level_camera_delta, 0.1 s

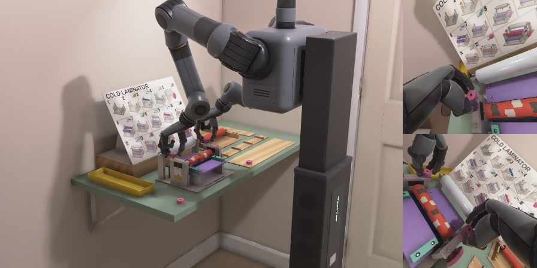R 21 671 2021, 0 100 0, -97 0 26, 27, tips 16 25 124, 25 69 125, 6 68 125, -13 40 66. L -104 672 1855, 0 100 0, 97 0 -25, 27, tips 17 -25 123, 25 -68 125, 6 -68 125, -13 -40 66. Base. Camera 799, 0 31 95, 100 0 0

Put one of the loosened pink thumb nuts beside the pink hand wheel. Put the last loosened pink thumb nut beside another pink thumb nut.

R499502500500499500491t500505500i500495500m500495500r500500500 L499502501500499500492t500496500i500505500m500505500r500500500 B500500500
